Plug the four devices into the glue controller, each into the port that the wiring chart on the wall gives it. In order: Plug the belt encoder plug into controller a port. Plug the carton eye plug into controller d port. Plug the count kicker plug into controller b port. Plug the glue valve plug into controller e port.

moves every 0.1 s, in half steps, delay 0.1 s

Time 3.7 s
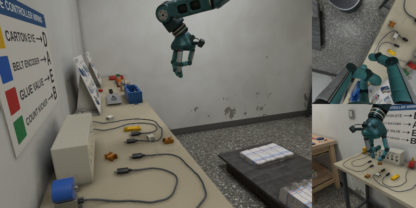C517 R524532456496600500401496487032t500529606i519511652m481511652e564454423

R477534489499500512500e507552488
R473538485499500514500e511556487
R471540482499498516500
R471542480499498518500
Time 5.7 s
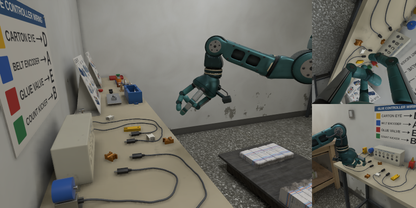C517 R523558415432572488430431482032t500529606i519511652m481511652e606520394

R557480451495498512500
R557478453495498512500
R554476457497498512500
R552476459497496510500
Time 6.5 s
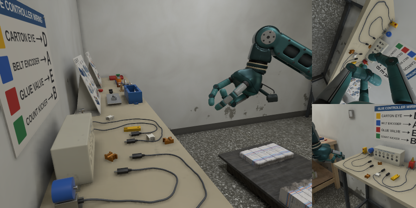C517 R546548397422561483441421484032t500529606i519511652m481511652e635527382

R538494472496498500500
R531496478496498498500
R523498485
R513500491
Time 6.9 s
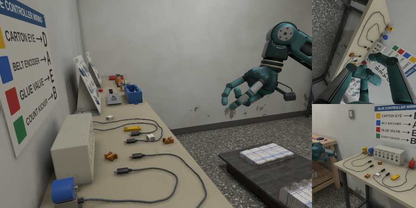C517 R554547391423561481441421485032t500529607i519511652m481511652e643527379

R504500496
hold
hold
hold
B503500500
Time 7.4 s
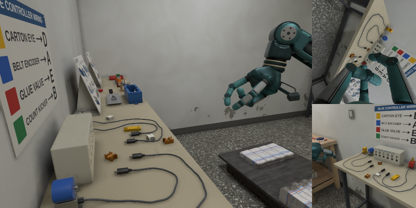C517 R555547390423561481441421485032t500529607i519511652m481511652e645527379

B513500500
B527500501
B541500501
B552500502
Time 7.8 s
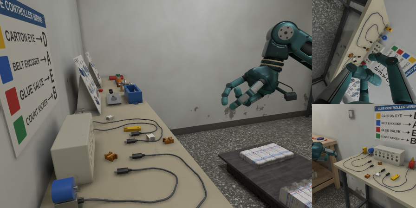C517 R551546390423560480441420485032t500529606i519511652m481511652e639527378

B559500502
B562500502
B562500502
B557500502
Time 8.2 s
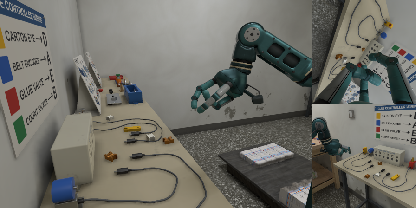C517 R525547386423561480441421485032t500529607i519511652m481511652e615527375

B550500502
B539500502
B526500501
B512500500
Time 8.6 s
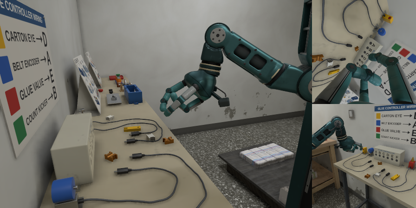C517 R504547383424561480441421484032t500529606i519511652m481511652e594527372

hold
hold
hold
hold
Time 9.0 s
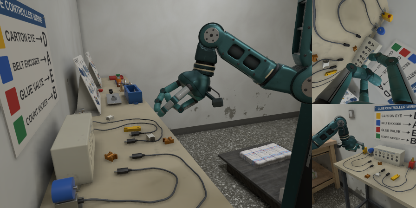C517 R502547382423561480441421484032t500529607i519511652m481511652e591527372

hold
hold
hold
hold
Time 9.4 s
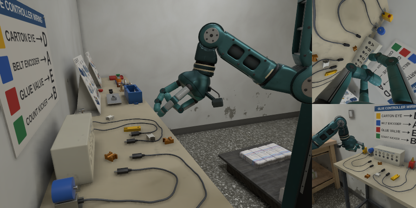C517 R501547382424561480441421484032t500529606i519511652m481511652e591527372

hold
hold
R478514491500502494500
R457530482503504490500
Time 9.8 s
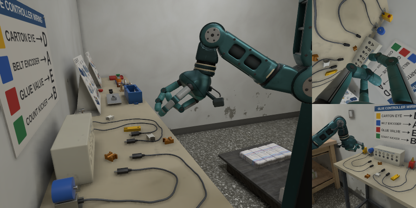C517 R502547382423561480441421484032t500529607i519511652m481511652e591527372

R439544475505508484500
R433552470505508480500
R429558470503508476500
R433562472503510474500
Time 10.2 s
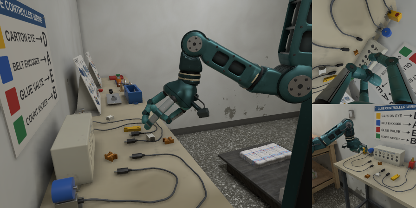C517 R491556377429569485432428485032t500529607i519511652m481511652e580527375

R443564477505508472500
R455564480505506472500
R473552489503504474500
R488540493501502480500
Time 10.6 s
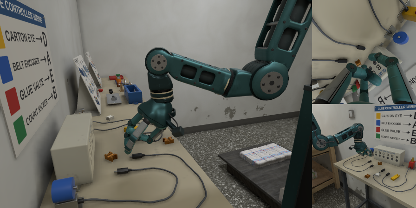C517 R479570372444582492419443487032t500529607i519511652m481511652e562524374

R498522498501500488500
R500506500500500496500
hold
hold
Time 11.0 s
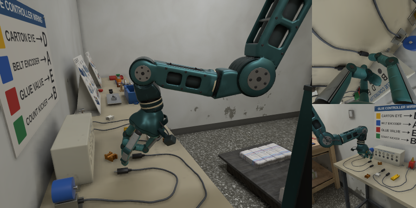C517 R477575372452588493413452487032t500529607i519511652m481511652e555522374

R500514498
R500526498
R500536498
R500536500
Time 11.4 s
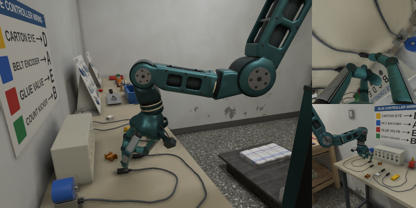C517 R477578371452587493413451487032t500529606i519511652m481511652e555522374

R500526500
R500514500
hold
hold
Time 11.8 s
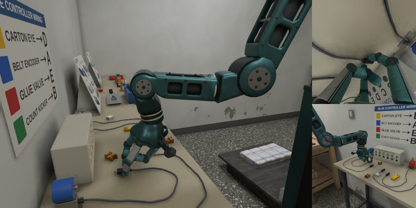C517 R477584371452587493414451487032t500529607i519511652m481511652e555522374

hold
Ri487492496m513492496
Ri482490490m518490490
Ri482490490m518490490
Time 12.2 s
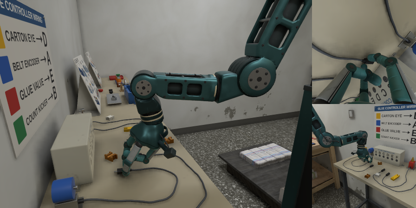C517 R477584371452587493414451487024t500529606i514508651m486508651e555522374

Ri483490489m517490489
Ri483490489m517490489
hold
hold
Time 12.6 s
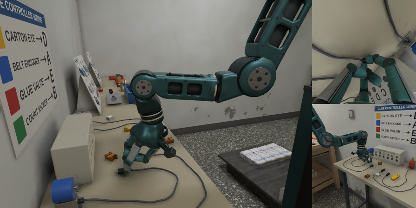C517 R477584371452587493414451487021t500529607i512507650m488507650e555522374

Rt500500498
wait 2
Ri508505499m492505499
hold
Rt500500501i508505498m492505498
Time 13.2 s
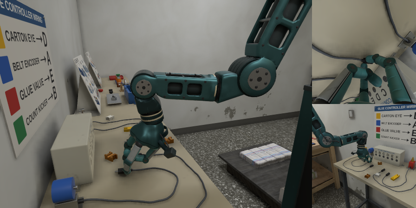C517 R477584371452587493413451487023t500529605i513508649m487508649e555522374

Ri509505501m491505501
Rt500500502i502501503m498501503
Ri499500503m501500503
Ri497498503m503498503
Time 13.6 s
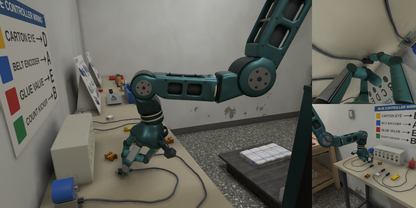C517 R477584371452587493413451487037t500529606i522513650m478513650e555522374

hold
hold
hold
R500502500
R502504500
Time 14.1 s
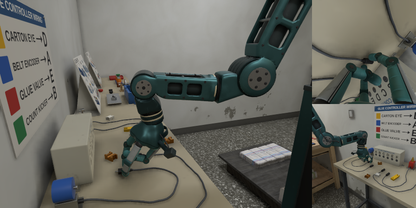C517 R477584371452587493414451487032t500529607i519511652m481511652e555522374

hold
hold
hold
Ri488493497m512493497
Ri482490490m518490490
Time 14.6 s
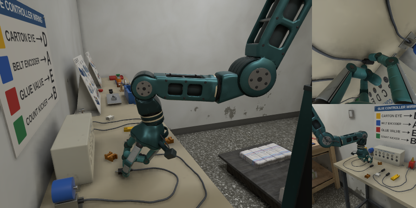C517 R477584371452587493414451487032t500529607i519511652m481511652e556522374

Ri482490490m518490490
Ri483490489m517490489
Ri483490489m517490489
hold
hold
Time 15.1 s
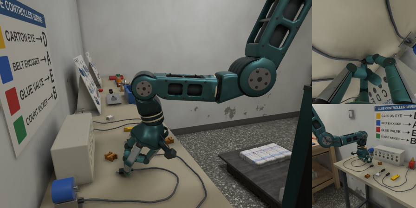C517 R477584371452587493414451487023t500529607i513507650m487508650e556522374

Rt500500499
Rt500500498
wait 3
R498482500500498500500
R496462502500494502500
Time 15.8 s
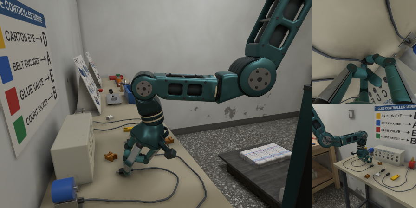C517 R477584371452587493414451487023t500529605i513507650m487507650e556522374

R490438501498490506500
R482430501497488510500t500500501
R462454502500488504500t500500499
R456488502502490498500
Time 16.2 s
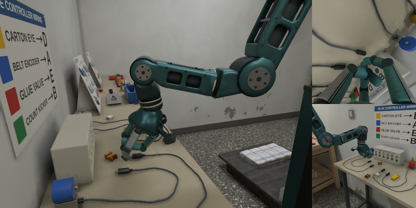C517 R475573371449585489416448483011t500529605i506503646m494503646e555522374

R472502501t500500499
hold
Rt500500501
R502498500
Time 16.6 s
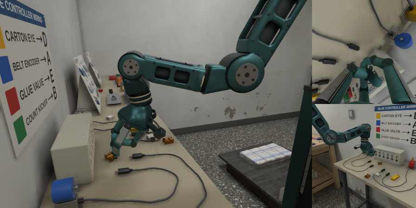C517 R469572371451586487417449478012t500529604i506503646m494503646e549519374

Rt500500502i511507507m489506507
Ri513508507m487507507
hold
Rm493504502
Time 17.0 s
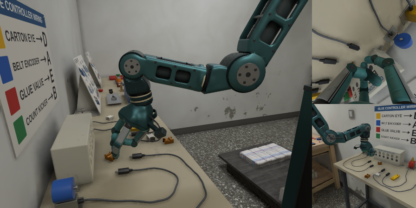C517 R469571371450586488417449479021t500529606i512507651m488507651e549519374

Rt500500498
hold
hold
hold
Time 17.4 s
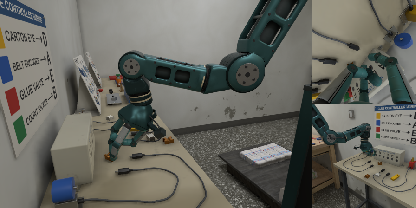C517 R469571371450586488417449479031t500529605i518511653m481511653e549519374

Rt500500501
hold
Rt500500502
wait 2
R510508499500504498500
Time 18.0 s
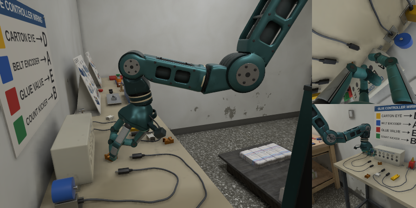C517 R469571371450586488417449479032t500529606i519511653m481511653e549519374

R520518499500508498500
R530534498500512496500
R536544498500514496500
R530546500500510498500
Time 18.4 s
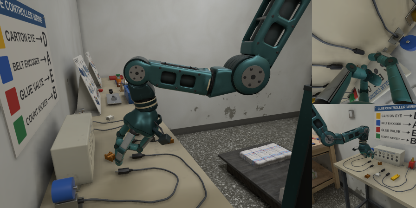C517 R474576371451587491415451484032t500529606i519511653m481511653e552520374

R518540499
R508528500
R502516500
hold
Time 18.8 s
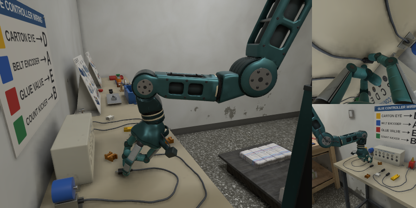C517 R477584371451587493414451487032t500529606i519511653m481511653e556522374

hold
hold
hold
Ri492495500m508495500
Ri482490490m518490490
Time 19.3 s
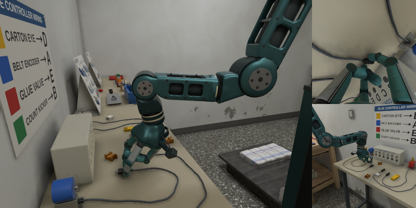C517 R477584371451587492414451487031t500529607i518511653m481511653e556522374

Ri482490490m518490490
Ri482490489m518490489
Ri483490489m517490489
hold
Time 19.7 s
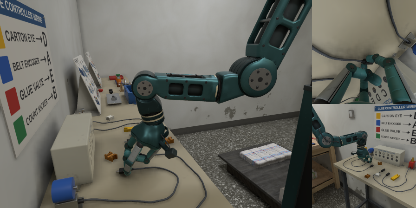C517 R477584371451587492414451487023t500529606i513507651m487508651e556522374

hold
hold
Rt500500499
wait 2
R498482500500498500500
R496462500500496500500
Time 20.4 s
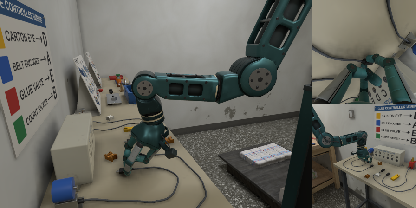C517 R477584371452587492414451486023t500529606i513507651m487508651e556522374

R490440501500492506500
R482430501497490510500
R462454500500488504500
R446488501500490496500
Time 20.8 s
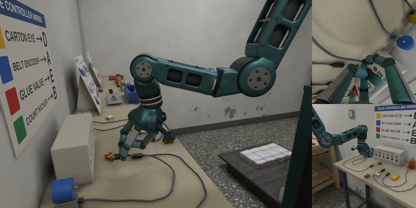C517 R474571371448585489417447482023t500529606i513507651m487508651e556522374

R452510497500494494500
R468516496
R486512497
hold
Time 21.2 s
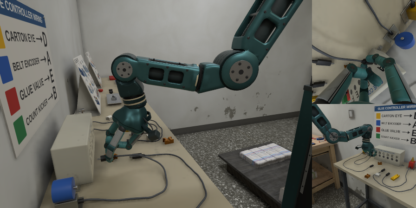C517 R465573371452587487416450478023t500529606i513507651m487508651e545517374

hold
hold
hold
R492504498
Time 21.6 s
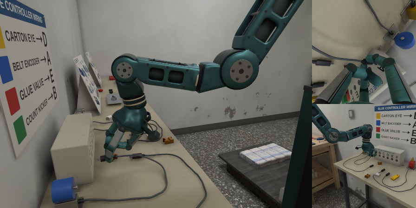C517 R466573371451586487416450478023t500529606i513507651m487508651e545517374

R488504497500500502500
R486500497
R486500497
R486500495
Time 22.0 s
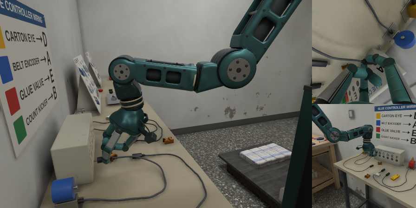C517 R463574370450586487417449478023t500529606i513507651m487508651e543516374

R486500495
R484498495
R482498495
R480500495
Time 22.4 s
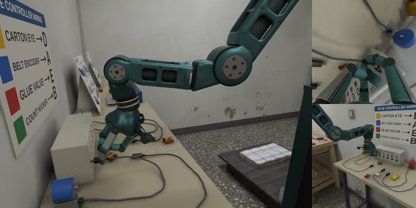C517 R461574370451586487416449478022t500529606i513507651m487507650e541515374

R476500495
R474500495
R472498493t500500499
hold
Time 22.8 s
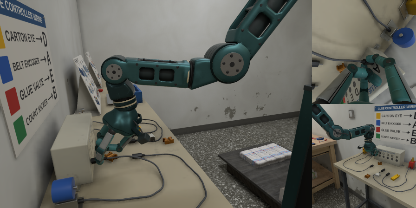C517 R459574369451586487416450478022t500529606i512507650m487507650e538513373

hold
R488498497
R496498500
R500498500t500500501
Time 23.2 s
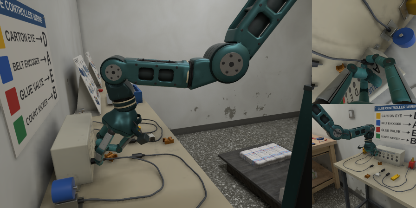C517 R460574369451586487416449478022t500529605i513507650m487507650e538513373

R504498500
R504498500
R504498500
hold
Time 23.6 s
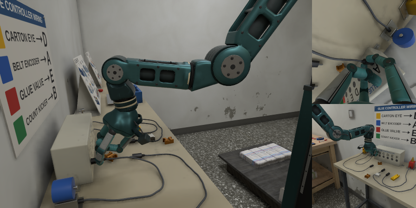C517 R460574369450586487417449478023t500529606i513507651m487508650e540514373

hold
Rt500500498i501500498m499500498
Rt500500499i508505499m492505499
Ri508505498m492505498
Rt500500501i508505498m492505498
Rt500500501i504502501m496502501
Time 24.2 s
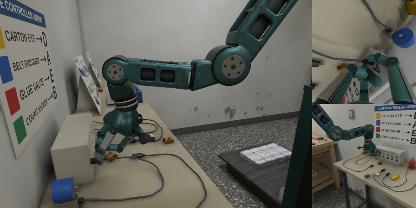C517 R460574369450586487417449478031t500529604i518510649m482511649e540514374

Rt500500502i500500503m501500503
Ri497498503m504498503
Ri497498502m503498502
Rm502499501
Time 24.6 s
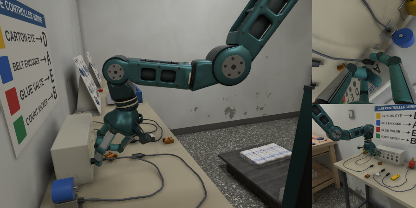C517 R460574369451586487417449478035t500529606i521512651m479512651e540514374

hold
hold
R504486502
R510472505
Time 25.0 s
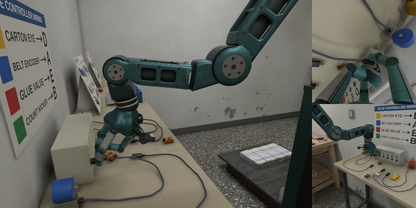C517 R460574369451586487417449478032t500529607i519511652m481511652e540514374

R519464511500502504500
R533464520497504510500
R550472537497506514500
R565484554497506514500
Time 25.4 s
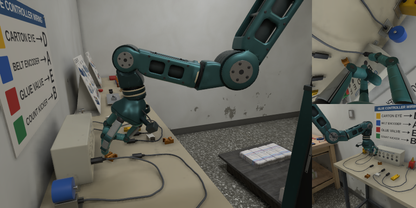C517 R465566373446583487419445481032t500529607i519511652m481511652e546517375

R571502562497506510500
R567516562500508502500
R555532551502508492500
R544544538503508486500
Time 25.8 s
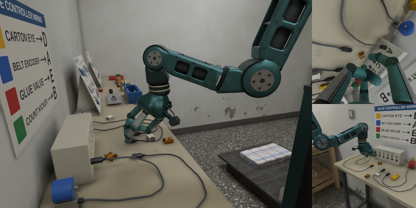C517 R480567386442581489421441485032t500529607i519511652m481511652e561523378

R529546522503504484500
R517538511503502484500
R508522504
hold
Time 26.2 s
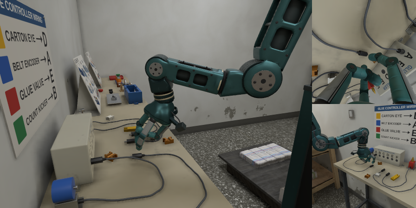C517 R485576390451587492414450486032t500529607i519511652m481511652e563524378

hold
hold
R498512500500500498500
R498524500
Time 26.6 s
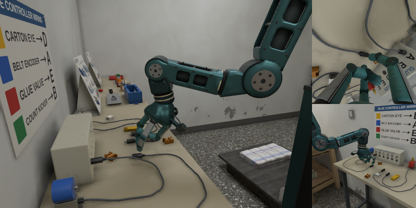C517 R486576390451587492414450486032t500529607i519511652m481511652e563524378

R498534500
R500536500
R500526500
R500514500
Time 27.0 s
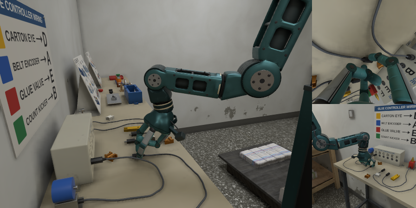C517 R485584390452587492414451486032t500529607i519511652m481511652e562524379

hold
hold
R500500500500500498500
R500500500
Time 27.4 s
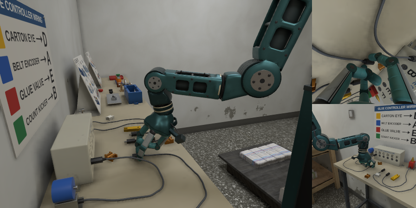C517 R485585390452587492414451486032t500529607i519511652m481511652e562524379

hold
Ri492495500m509495500
Ri482490490m518490490
Ri482490490m518490490
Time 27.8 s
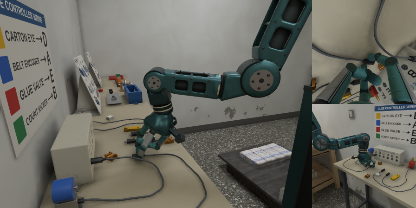C517 R485584390452588492414452486028t500529607i516509652m484509653e562524379

Ri483490489m515492491
Ri483490489
hold
Rm514492492
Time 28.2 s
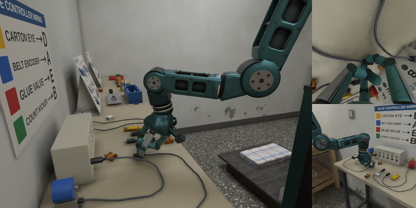C517 R485585390452588492413452486023t500529607i512507650m486508651e562524379

Rt500500499
Rt500500498
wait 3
R498484500
R494466502500498502500
